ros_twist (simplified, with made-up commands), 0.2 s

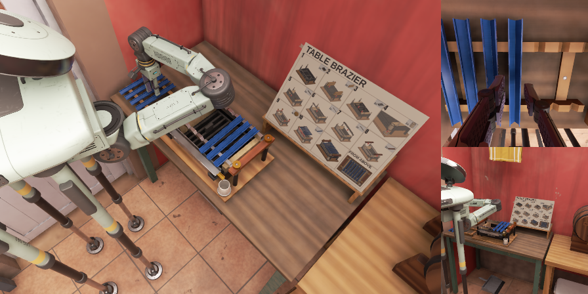R 448 295 72, 0 0 -100, 27 -96 0, 29. Base. Camera 281 -622 1022, 25 48 -84, 89 -46 0

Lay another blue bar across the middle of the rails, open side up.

twist: {linear: {x: -0.001, y: 0.001, z: -0.071}, angular: {x: 0.00, y: 0.00, z: 0.00}}
gripper: {position: 0.029}
cmd_vel: {linear: {x: 0.000, y: 0.000}, angular: {z: 0.00}}
